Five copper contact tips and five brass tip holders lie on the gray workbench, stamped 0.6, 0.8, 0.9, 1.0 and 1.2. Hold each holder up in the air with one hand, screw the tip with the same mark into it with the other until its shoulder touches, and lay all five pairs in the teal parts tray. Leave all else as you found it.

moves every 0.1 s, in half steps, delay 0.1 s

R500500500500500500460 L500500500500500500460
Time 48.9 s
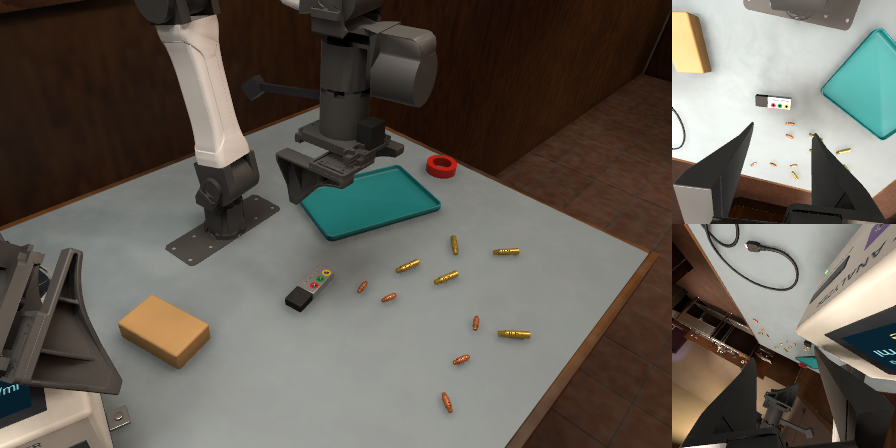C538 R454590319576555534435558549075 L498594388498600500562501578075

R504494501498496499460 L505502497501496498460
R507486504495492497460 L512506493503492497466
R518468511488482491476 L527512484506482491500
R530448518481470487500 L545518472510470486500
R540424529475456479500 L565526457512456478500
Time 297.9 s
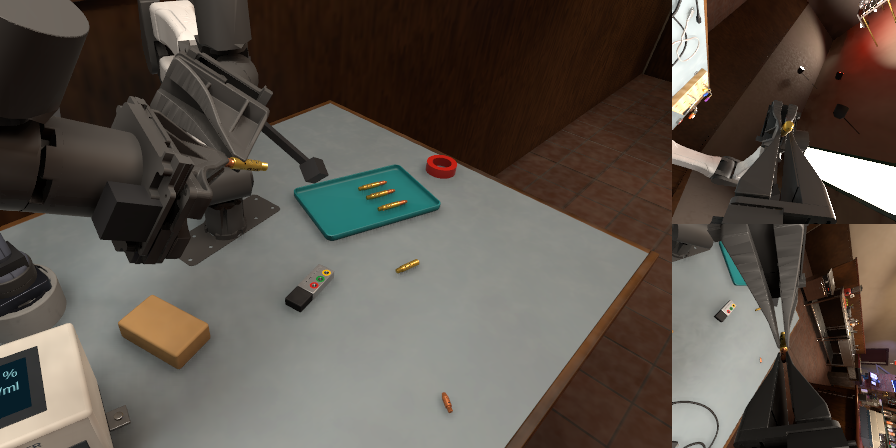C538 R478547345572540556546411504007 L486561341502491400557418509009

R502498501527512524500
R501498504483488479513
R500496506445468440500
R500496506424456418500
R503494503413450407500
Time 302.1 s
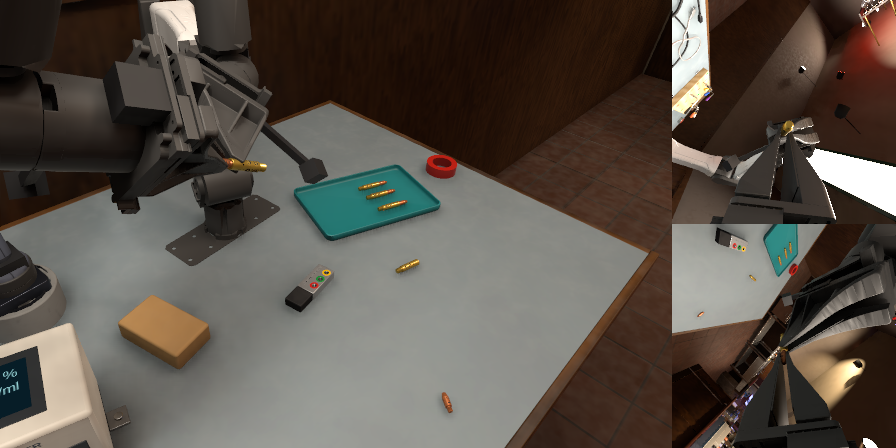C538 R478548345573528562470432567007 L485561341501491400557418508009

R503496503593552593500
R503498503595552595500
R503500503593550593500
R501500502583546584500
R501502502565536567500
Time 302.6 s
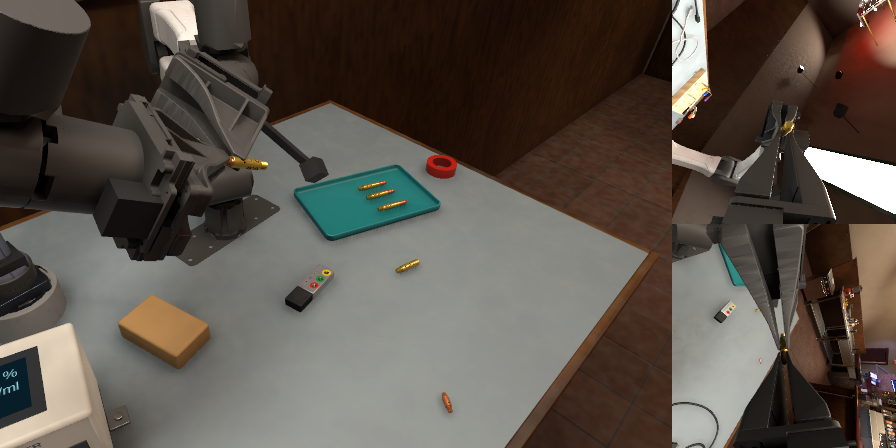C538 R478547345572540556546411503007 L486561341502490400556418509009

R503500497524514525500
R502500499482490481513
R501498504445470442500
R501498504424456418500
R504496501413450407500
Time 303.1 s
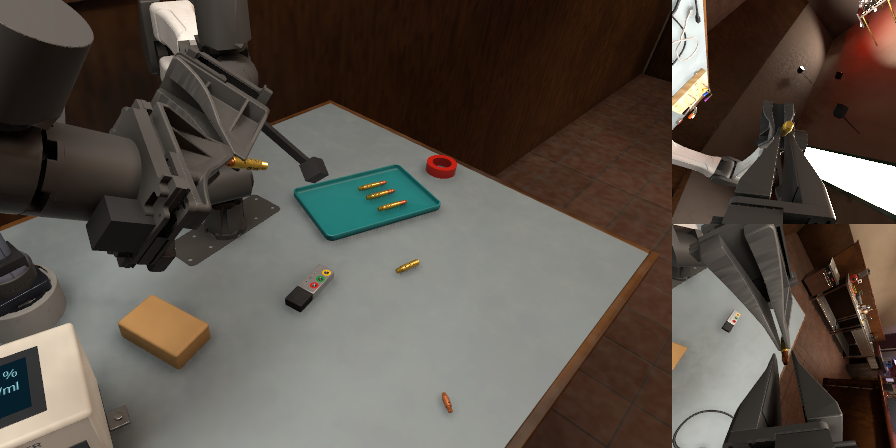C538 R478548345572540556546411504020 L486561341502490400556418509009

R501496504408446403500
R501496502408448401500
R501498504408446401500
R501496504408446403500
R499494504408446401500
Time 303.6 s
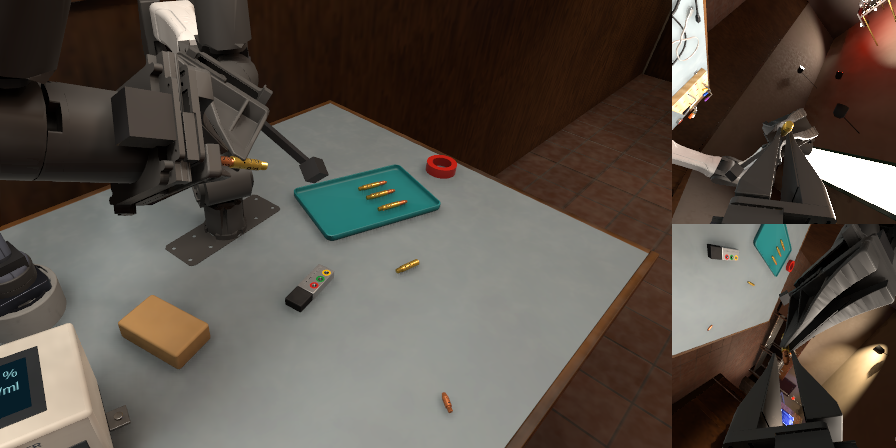C538 R478548346573528563468433567020 L486561341502490400556418509009

R499492504408446401500
R498492501410446402500
R496494501410446402500
R496496501408446401500
R496500501408446401500
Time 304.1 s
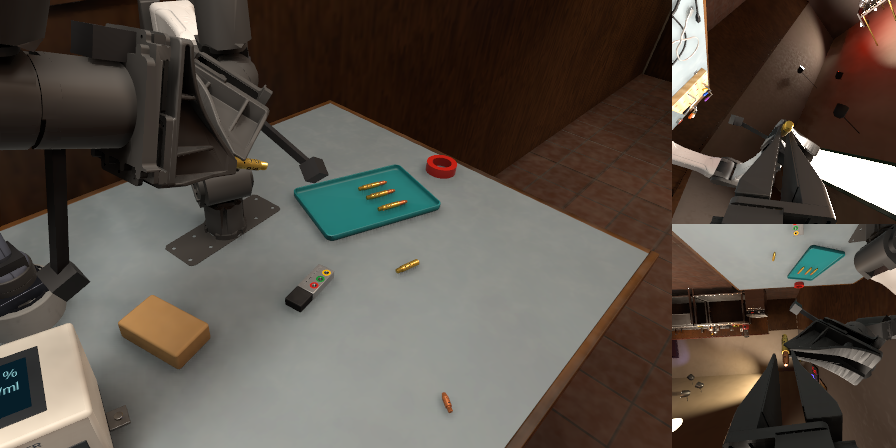C538 R478548346564525573423525559020 L485561341501490400556418509009

R496502499408446403500
R496502499408446403500
R496502499409448406500
R496500501417452414500
R496500501432460430500
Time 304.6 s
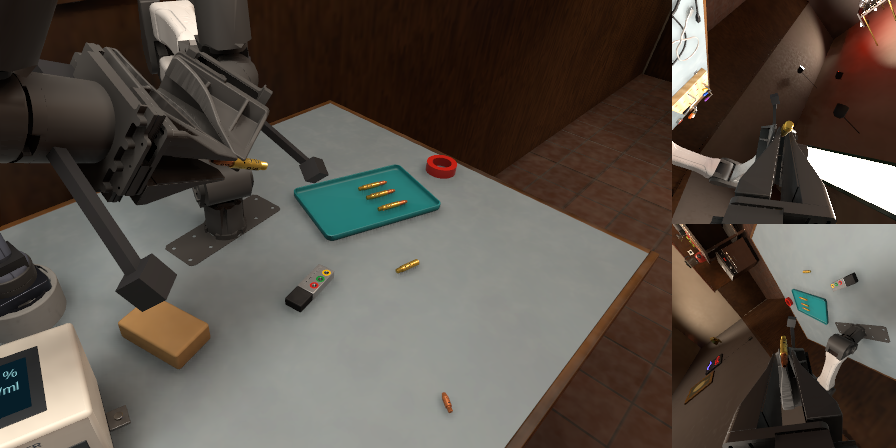C538 R478548345555534576460591489020 L485561341501490400556418509009

R496500501456474455500
hold
R495500503492496492500
hold
R499502498
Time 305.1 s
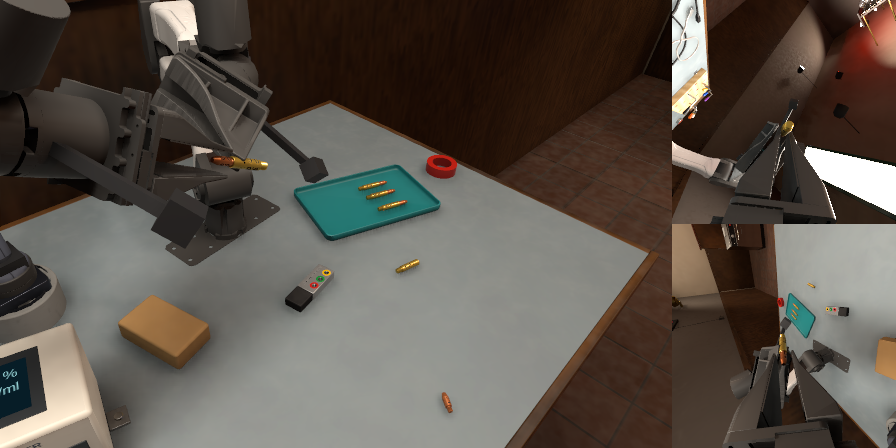C538 R478548346554539575487591462020 L486561341501490400556418509009

R498502499503502503487
R498500501520510520500
R499498502541522542500
R497498503563536568497
R499498502579546585500
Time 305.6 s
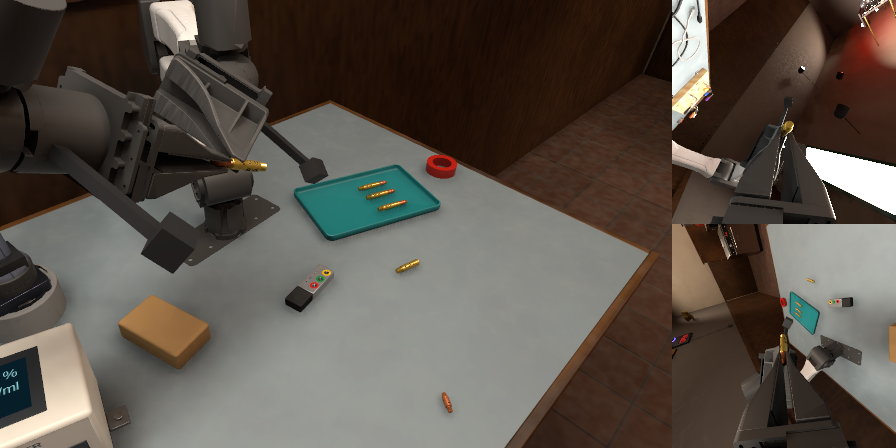C538 R478548346554536576471593477007 L485561341501491400557418508009

R499496502589550594500
R498494506592552597500
R498494508594552597500
R498492506593552595500
R500492506593550595500
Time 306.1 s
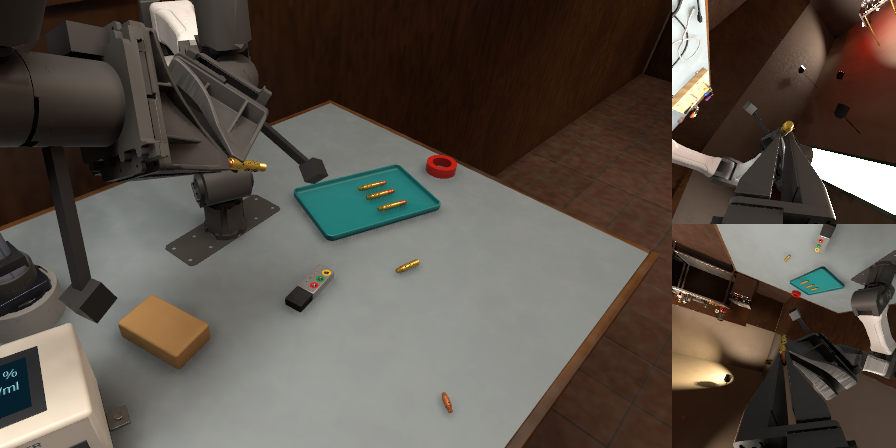C538 R478548345562527573424543549007 L485561341501491400557418508009

R500492506595550595500
R502492507595552595500
R503490505595552595500
R503492505593552593500
R503492503595552593500
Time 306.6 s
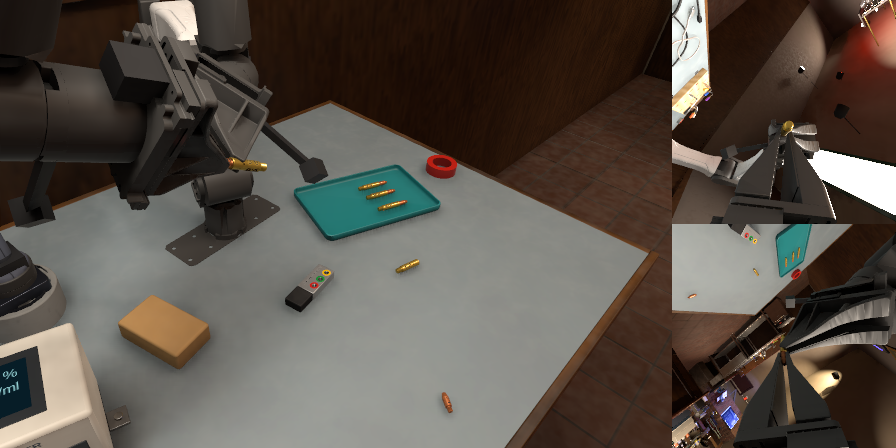C538 R478548345572527564455447572007 L485561341501491400557418508009

R503494503593552593500
R506496502595552595500
R506498502595554595500
R504500501593552595500
R504502499583548584500
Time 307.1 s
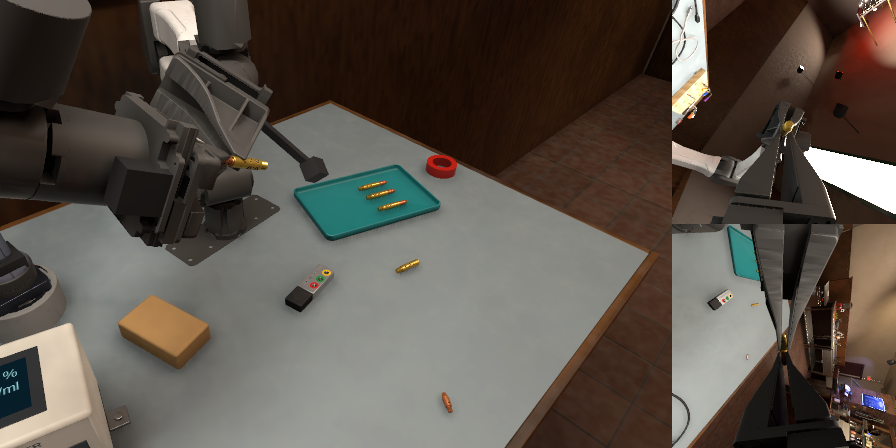C538 R478547345573538557533408519007 L486561341502490400556418509009

R502502499567538567500
R503502497524516525500
R502500501482490481512
R502500499445470442500
R501498502422456419500
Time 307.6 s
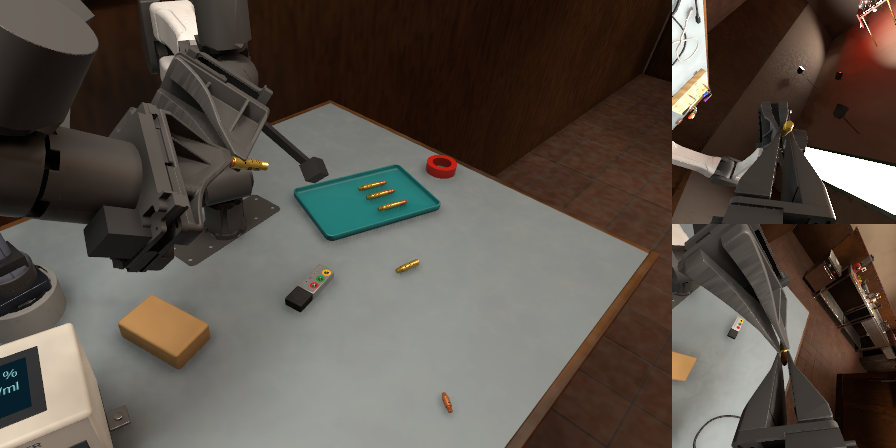C538 R478548345571542557555417492018 L486561341502491400556418509009

R504496501413450407500
R504496499410448404500
R502496501408446403500
R501496504408446403500
R501496504408446401500
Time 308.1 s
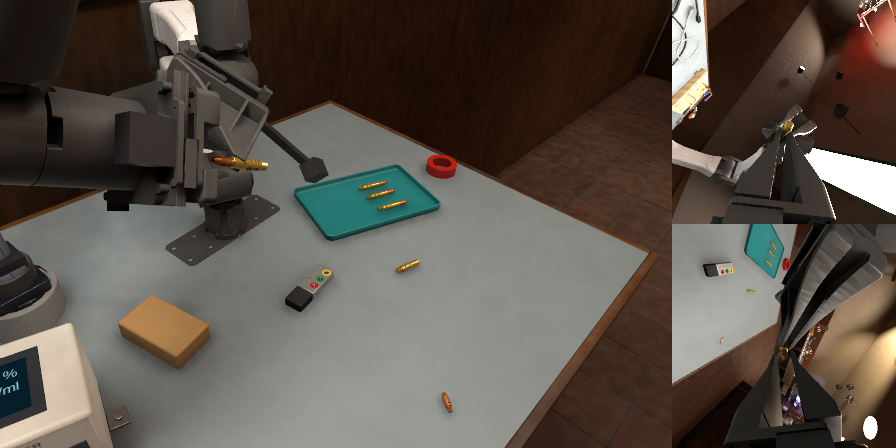C538 R478547345573530561484421559019 L486561341502491400556418509009

R501498504408446401500
R499496502410446402500
R496494501408446401500
R494494500408444401500
R494494500408444401500
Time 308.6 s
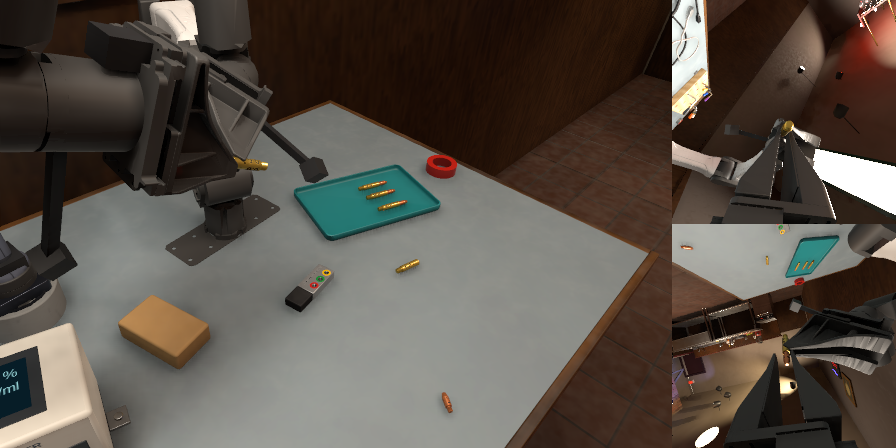C538 R478548346566525571426505567019 L486561341502491400556418509009

R496498501408446401500
R496502501408446401500
R496504501408446403500
R496502499409446406500
R496502501419452416500
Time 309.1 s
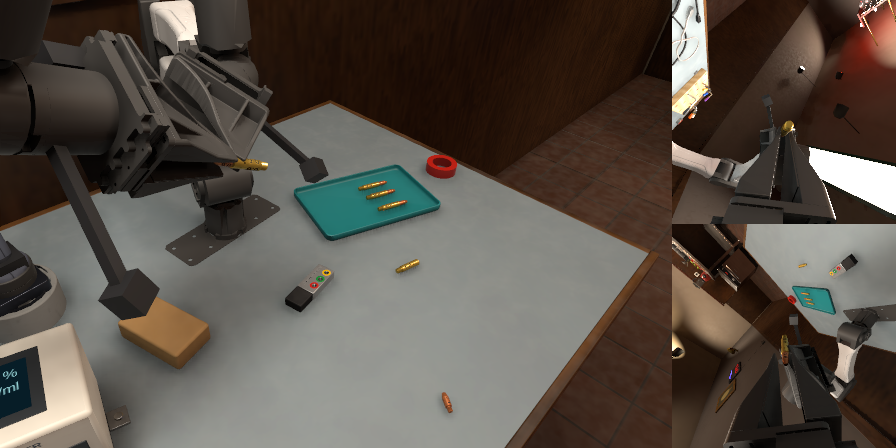C538 R478548345556532576447585504019 L486561341502491400556418509009

R495500503432460428500
R496500501456474453500
R495500503477486477500
hold
hold
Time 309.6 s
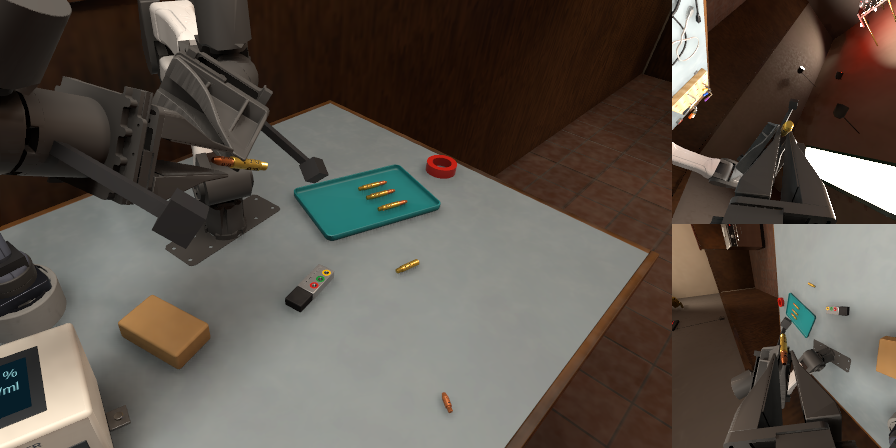C538 R478548346553539575487591462019 L486561341502491400556418509009

R498498499520512520488
R498496501541524542500
R500496500565538567500
R500494500579546583497
R502494501589552594500
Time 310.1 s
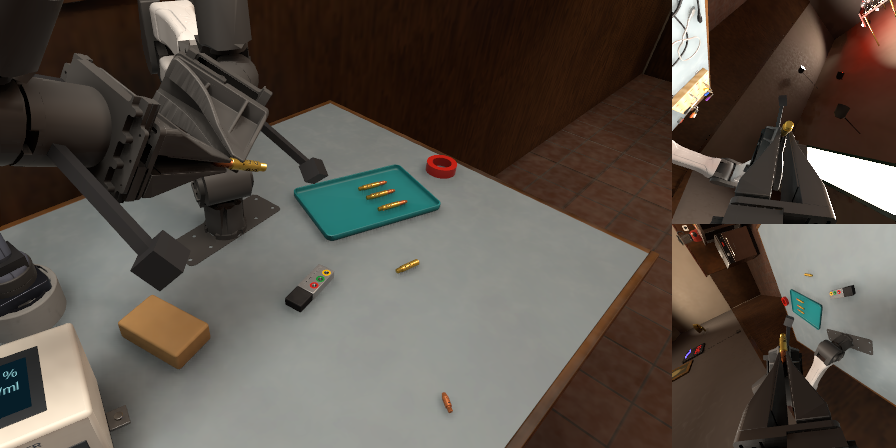C538 R478548346555534577458590489007 L485561341501491400557418508009

R501492504592552597500
R501492504595552595500
R501492504595554595500
R503490505595554595500
R503490505595552595500
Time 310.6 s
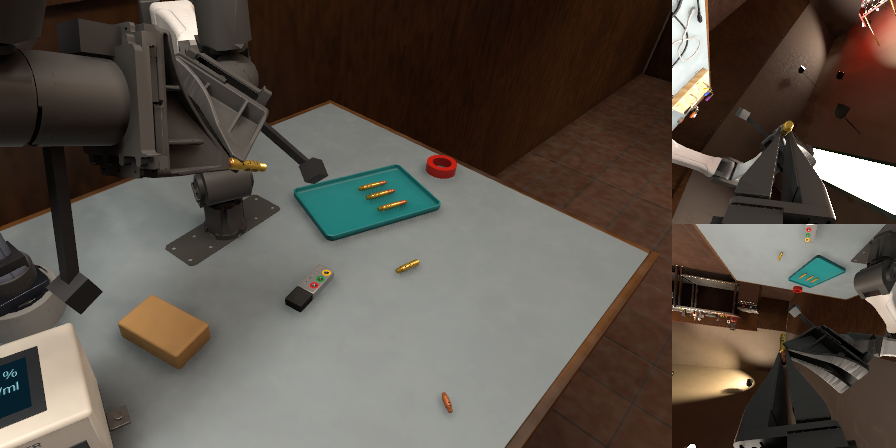C538 R478548346564525572424525560007 L485561341501491400557418508009

R503490505595552595500
R503490505595552593500
R503490503593552593500
R503492503593552593500
R503492503595554593500
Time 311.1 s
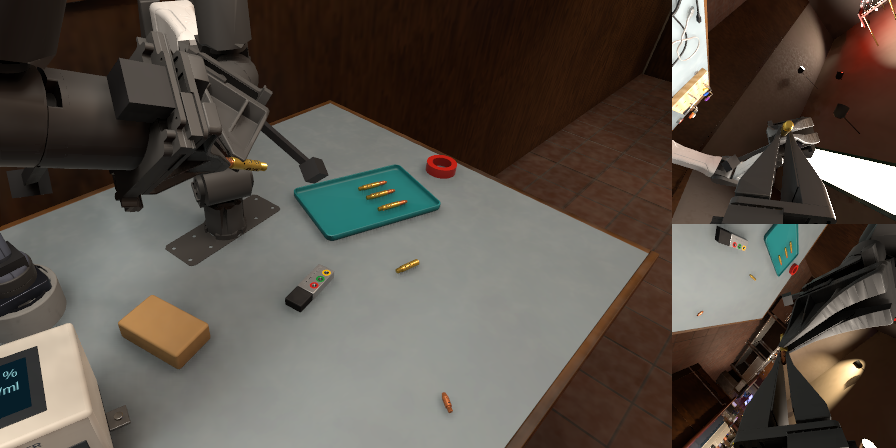C538 R478548345573529562470432567007 L485561341501491400557418508009

R504494501595554593500
R504496501595554593500
R504498501592552590500
R504498499582546582500
R504498499564538564500
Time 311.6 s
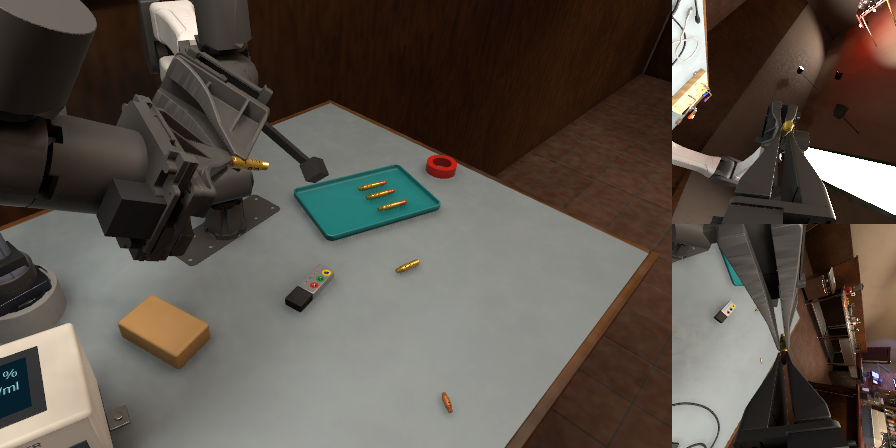C538 R479547345572541556547412503007 L486561341502490400556418509009

R504498501523514523500
R505498497483492479513
R504496501447468441500
R503496503424456418500
R504496501412450409500
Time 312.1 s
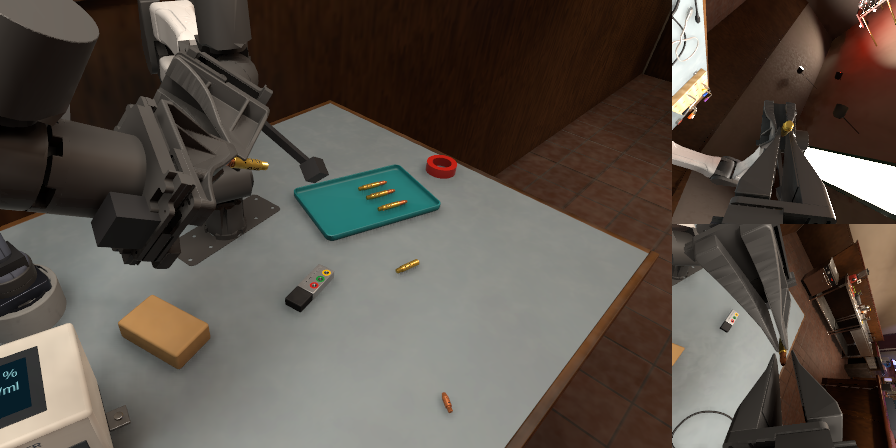C538 R479547345573540556545411505020 L486561341502490400556418509009

R504496499408448403500
R504496499408448403500
R501496502406446403500
R498496506408446403500
R498496506408444403500
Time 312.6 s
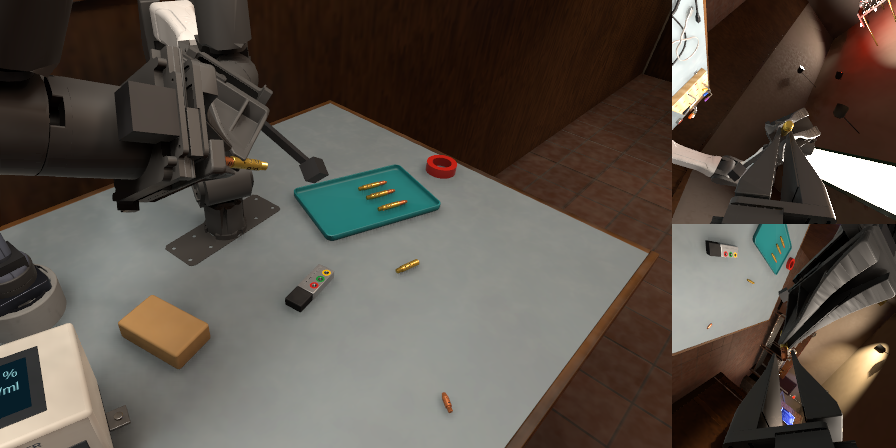C538 R479547345574528562469433567020 L486561341502490400556418509009

R499496504408446403500
R497492503408446401500
R495490503409444399500
R494492500408444401500
R494498500408446403500
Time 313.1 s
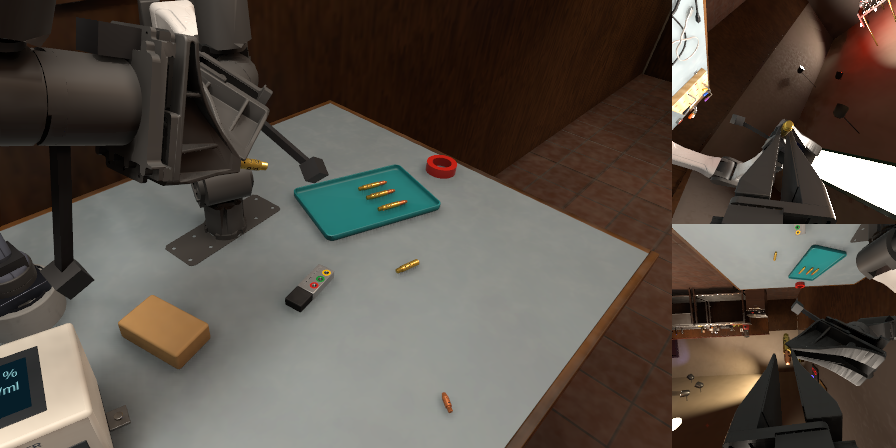C538 R479547346564525572423526559020 L486561341502490400556418509009

R494502500408446403500
R496504501407446405500
R498504499409446406500
R496502499417452414500
R493502502432460430500
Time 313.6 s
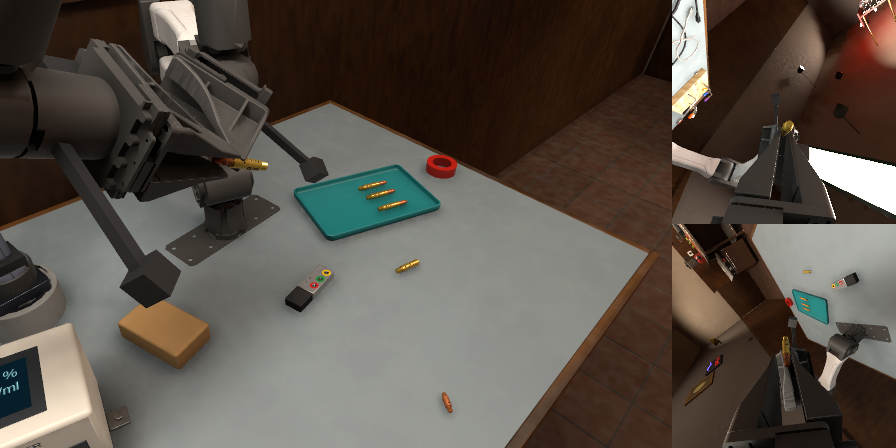C538 R479547345555534576459591489020 L486561341501490400556418509009

R493500502456474455500
hold
R496500501492494492500
R496500501
hold
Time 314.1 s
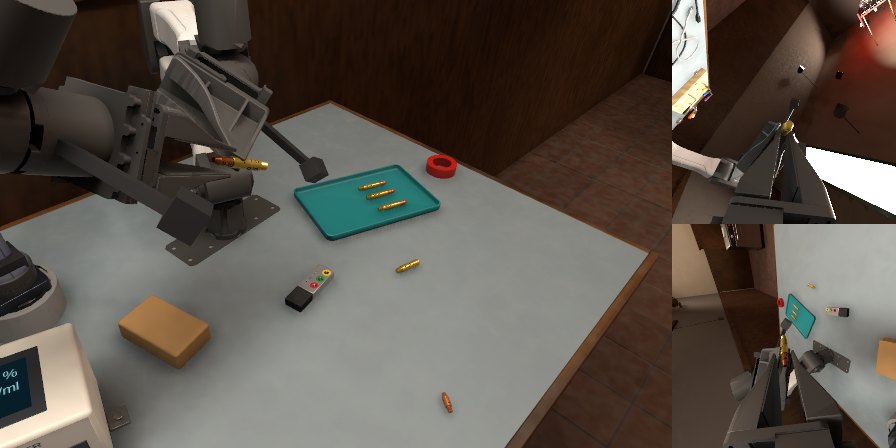C538 R479547346554539575487591461020 L486561341501490400556418509009

R497500497503502503488
R497502497519512522500
R495502503541522542500
R496502499563536566497
R496500499579546585500
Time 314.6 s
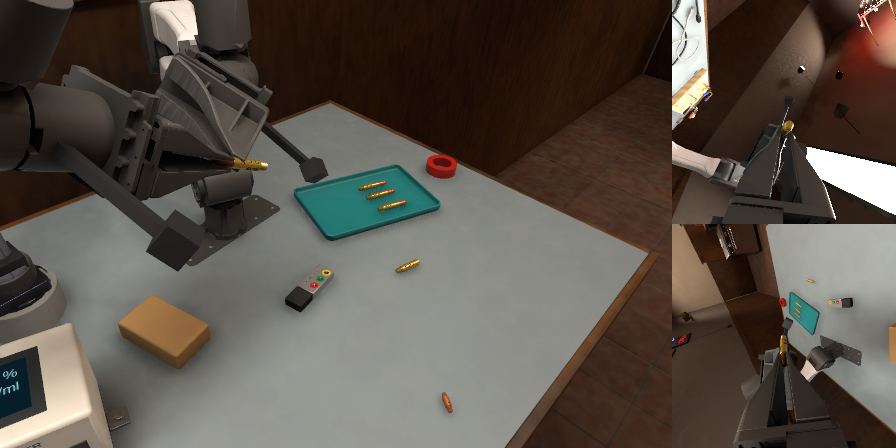C538 R479548346554536576471593477007 L485561341501491400557418508009

R496500501587552593500
R495498505592552599500
R494498507594552597500
R496496507594552597500
R496494507594552597500
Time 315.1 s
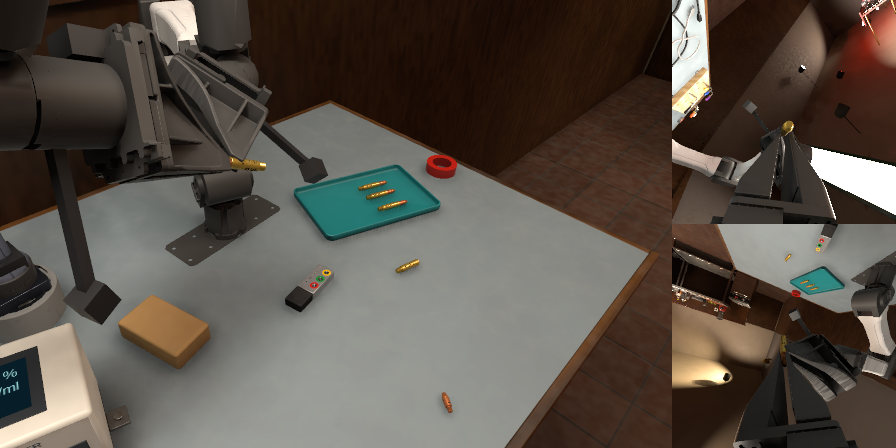C538 R478548345562526574424544549007 L485561341501491400557418508009

R496494507594552597500
R496494507594552597500
R498494508594552597500
R498492508595552595500
R498492508595552595500
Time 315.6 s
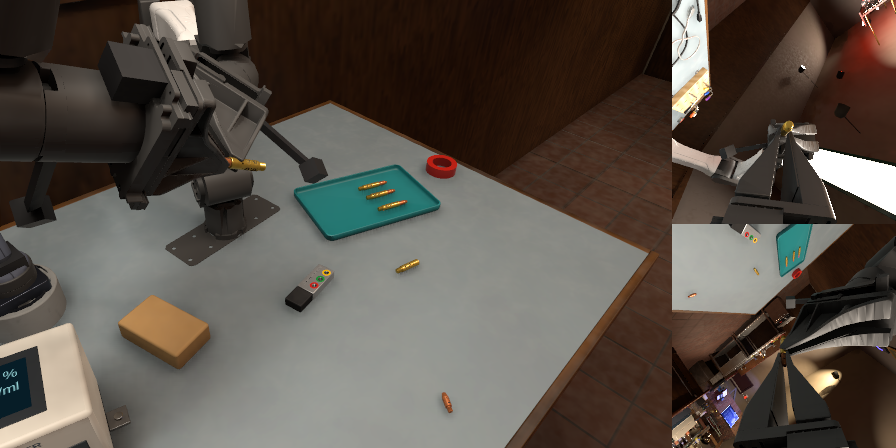C538 R478548346572527564455448573007 L485561341501491400557418508009

R500494506595552595500
R500496506595552595500
R501496504595552595500
R501498502593550593500
R501498502583546584500
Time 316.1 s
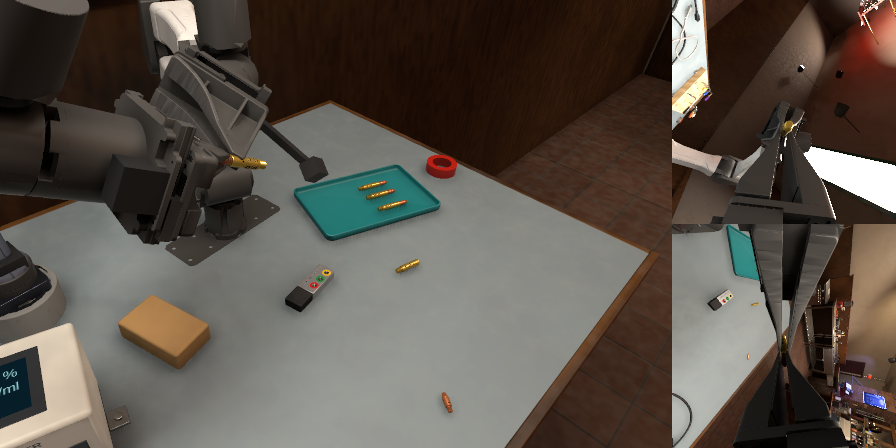C538 R478547346574538556534408518007 L485561341501490401556418509009

R499500502565536567500
R501500498524514525500
R500500500482490481512
R497500505445468442500
R497500503424454420500
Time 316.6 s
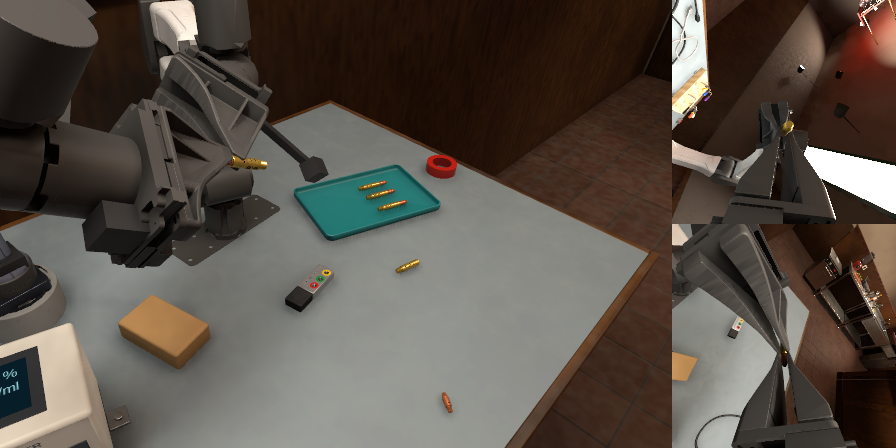C538 R478547346571542556556417492018 L485561341501490400556418509009

R498498501413448407500
R499496502410446404500
R499498502408446403500
R499498502408446403500
R501500502408446403500
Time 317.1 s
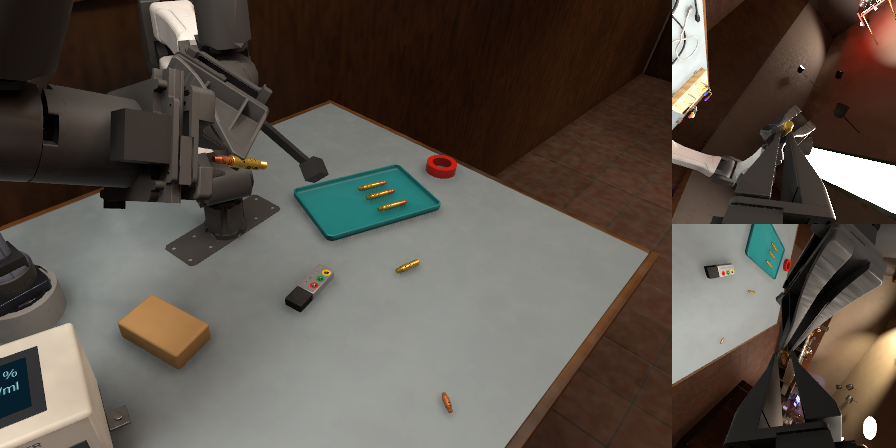C538 R477547346574530560484421559019 L485561341501490400556418509009

R502500501410446402500
R500496500408444401500
R498494499408444401500
R498494499408444401500
R498496499410446402500
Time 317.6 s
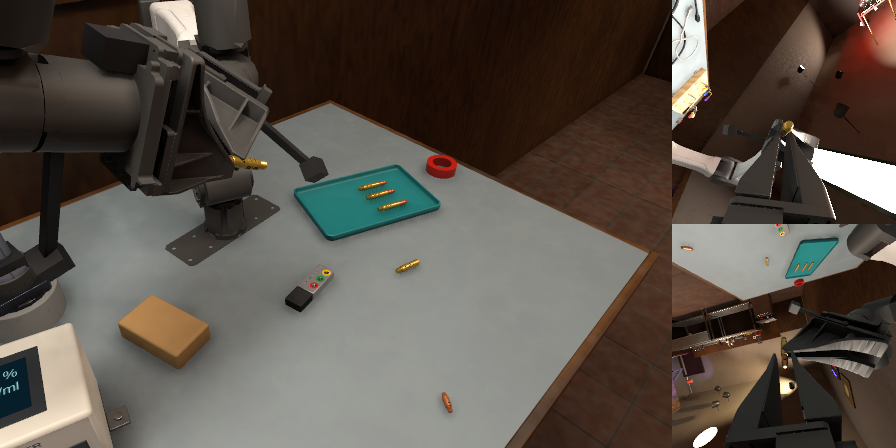C538 R478548346566525571426506567019 L485561341501490400556418509009

R499498498408446403500
R498500499408446403500
R499500498406446403500
R496500499409446406500
R496498499419452416500
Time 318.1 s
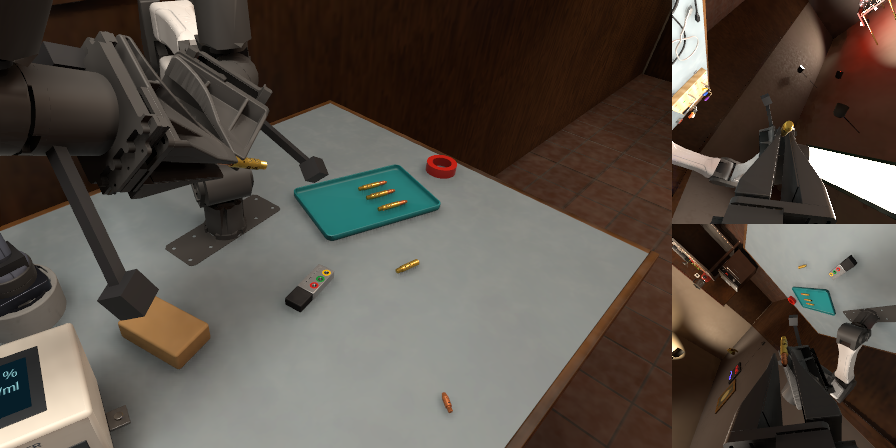C538 R478548345557532576447585504019 L485561341501490400556418509009

R495498503432458430500
R495500505456472455500
R495500505477486477500
hold
hold
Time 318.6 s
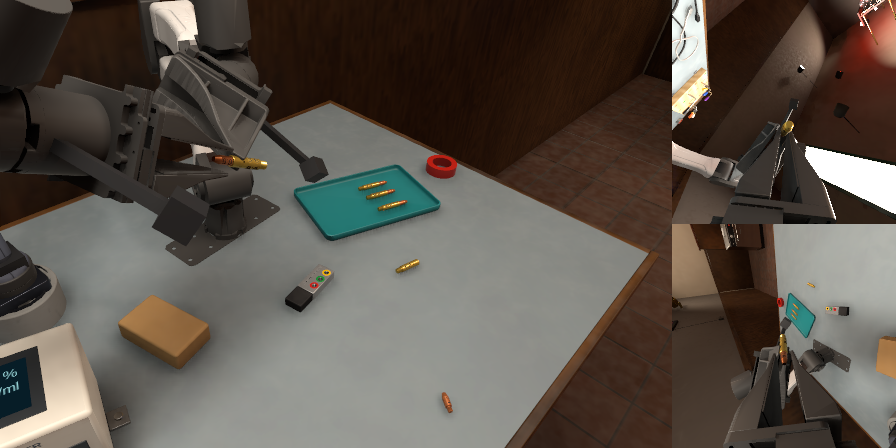C538 R478547346554539575487591461019 L485561341501490400556418509009

hold
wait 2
R498502499518510519489
R498502499535520538500
R498500501556532560500
R498500501569542574497
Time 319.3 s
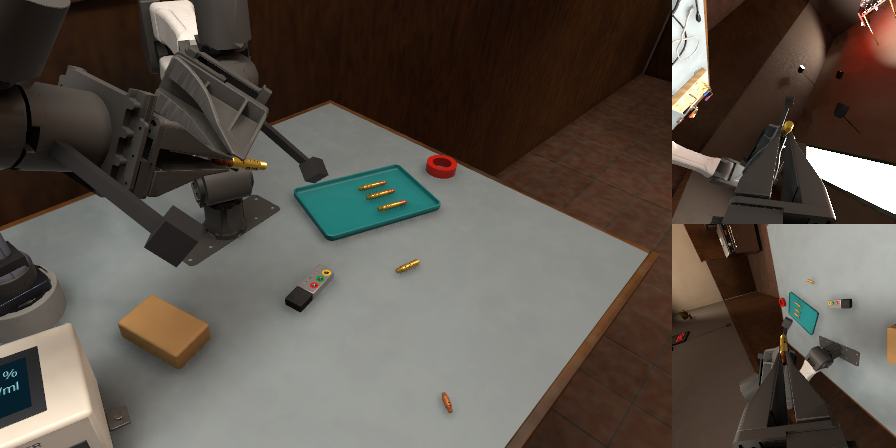C538 R478548346554537576473593474007 L485561341501490400556418508009

R499498502577546583500
R499498502581548585500
R498496506583548586500
R498496508581546584500
R498494508574540573500
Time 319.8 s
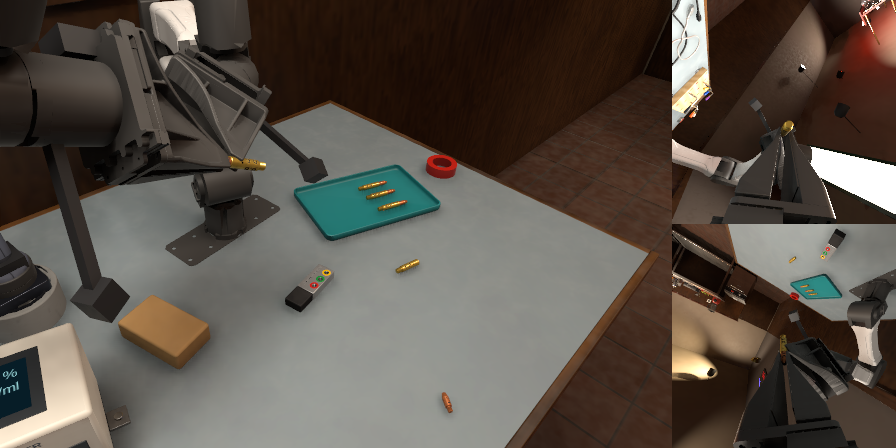C538 R478548346561528574427556539007 L485561341501490400557418508009

R498494506562532562500
R501496504541520540500
R501496504522510520513
hold
hold
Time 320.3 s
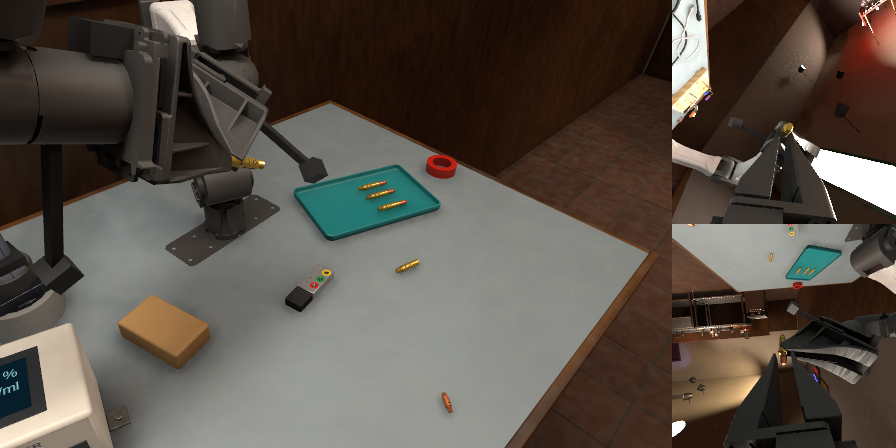C538 R477548347565525572424512564020 L485561341501490400557418508009

hold
R504496499
hold
R504496501499498498500
R504496501484490481500
R502498501466480464500
R503502497445470442500
R499502498430460428500
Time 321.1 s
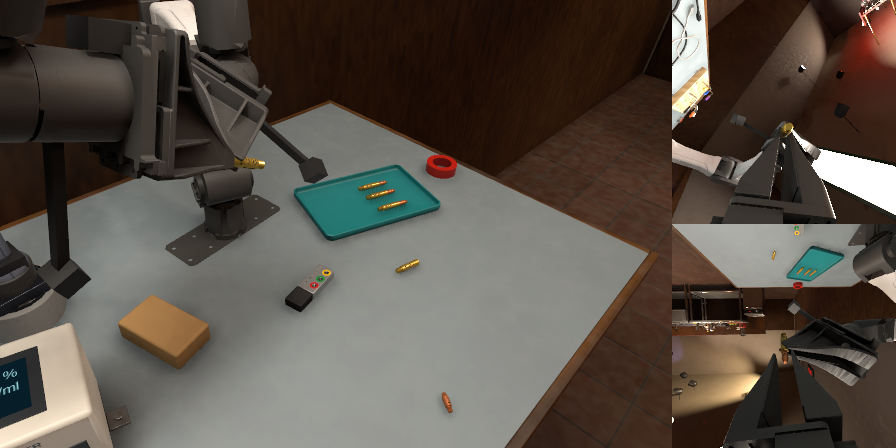C538 R478547346564525573423524560020 L485561341501490400557418508009

R496502499422454419500
R496500499419452415500
R496500499419452415500
R496500501421452417500
R496500501427458425500
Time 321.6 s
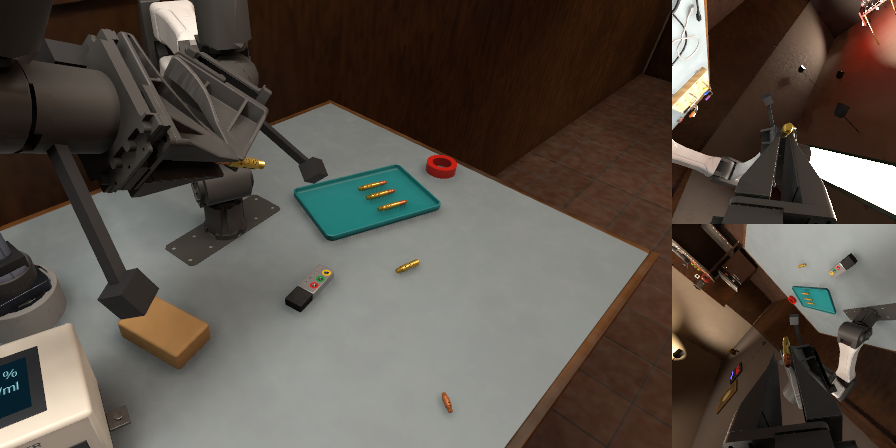C538 R478547346557532576446584506020 L485561341501490400557418508009

R497500503440464437500
R496500501461478461500
R495500503480488480500
hold
hold
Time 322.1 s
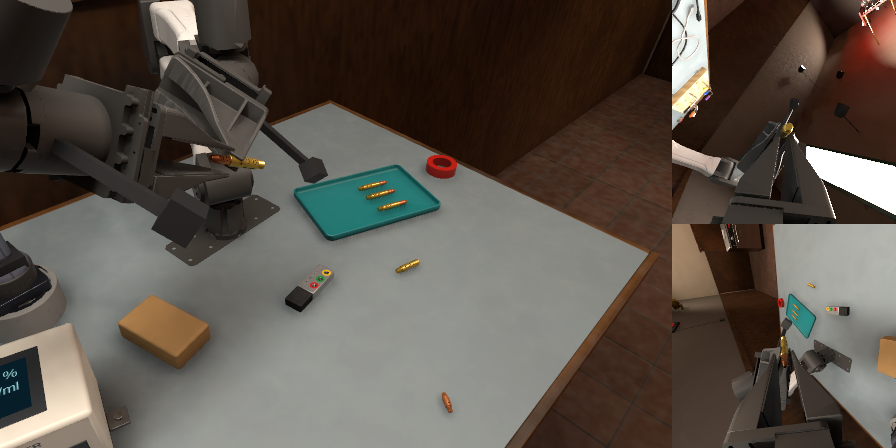C538 R478547346554539575486592462020 L485561341501490400557418508009

hold
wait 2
R491496494 L507500506
R485490486498504499500 L515506512499498502500
R475482479498506499500 L534518519502492509500
R469476469498508499500 L549530525504484518500
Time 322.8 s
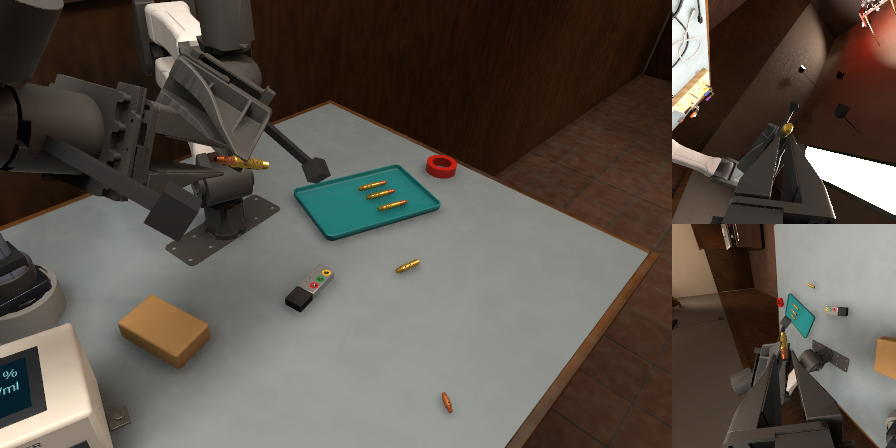C538 R477546345555539574487591461020 L487562342502491400557418509009

R471478470498508501500 L568542532506472531500
R476486475498506501500 L583554538509460544500
R486496484 L591562549511450553500
L592572557510444556500
L589572569507440558500
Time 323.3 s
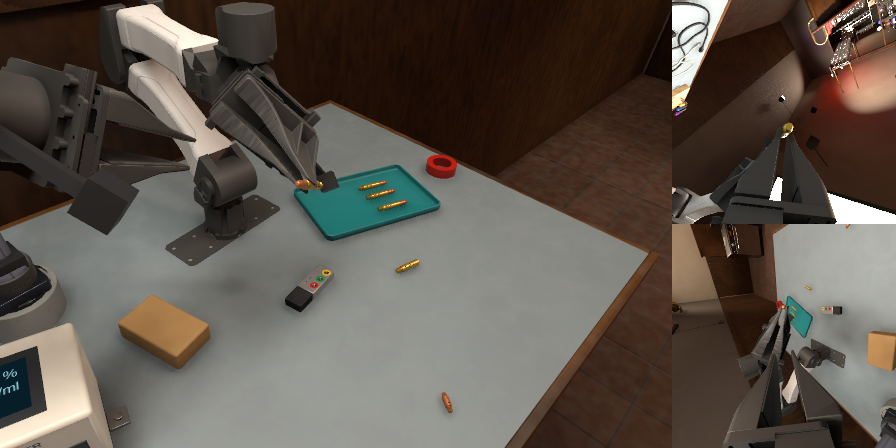C538 R472543340557540571485591460020 L503573350529502404574436521009

L584566580504438557500
L576562588502434554500
L567560590499434551500
L554560593497432549500
L544560599496430547500
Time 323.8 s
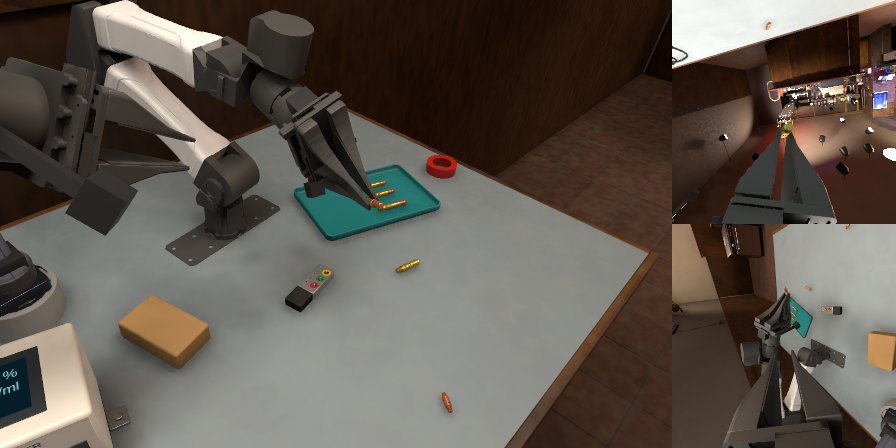C538 R472543340557540571485591460020 L520589367565526428576469557009

L533556604495428544500
L523550608493428542500
L515546607492426539500
L506544609493424535500
L498544609493424533500
